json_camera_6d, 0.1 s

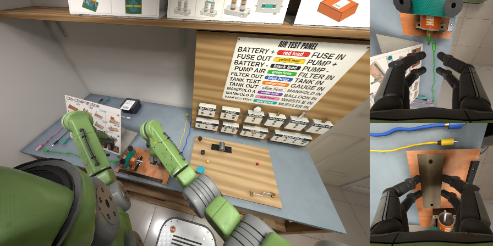R -139 200 728, 1 67 74, -23 72 -65, 39, tips 18 -28 147, 18 27 147, -18 27 146, -18 -28 146. L -411 144 672, -7 59 80, -19 78 -59, 22, tips 19 19 147, 18 -19 147, -18 -19 147, -18 19 146. Base. Camera 744, 0 -67 -74
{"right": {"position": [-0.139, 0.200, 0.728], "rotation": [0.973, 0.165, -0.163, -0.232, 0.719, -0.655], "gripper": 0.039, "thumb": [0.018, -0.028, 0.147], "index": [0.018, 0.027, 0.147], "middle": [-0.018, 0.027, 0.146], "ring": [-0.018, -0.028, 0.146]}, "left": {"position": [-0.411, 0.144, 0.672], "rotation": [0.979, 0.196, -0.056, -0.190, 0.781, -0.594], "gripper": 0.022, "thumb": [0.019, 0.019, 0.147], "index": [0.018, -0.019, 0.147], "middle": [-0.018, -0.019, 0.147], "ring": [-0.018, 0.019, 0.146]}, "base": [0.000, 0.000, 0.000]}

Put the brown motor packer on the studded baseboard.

{"right": {"position": [-0.139, 0.203, 0.732], "rotation": [0.973, 0.165, -0.163, -0.231, 0.720, -0.654], "gripper": 0.024, "thumb": [0.018, -0.017, 0.144], "index": [0.018, 0.010, 0.142], "middle": [-0.018, 0.011, 0.142], "ring": [-0.018, -0.011, 0.142]}, "left": {"position": [-0.411, 0.144, 0.672], "rotation": [0.979, 0.196, -0.055, -0.190, 0.781, -0.594], "gripper": 0.022, "thumb": [0.019, 0.019, 0.147], "index": [0.018, -0.019, 0.147], "middle": [-0.018, -0.018, 0.147], "ring": [-0.018, 0.019, 0.147]}, "base": [0.000, 0.000, 0.000]}
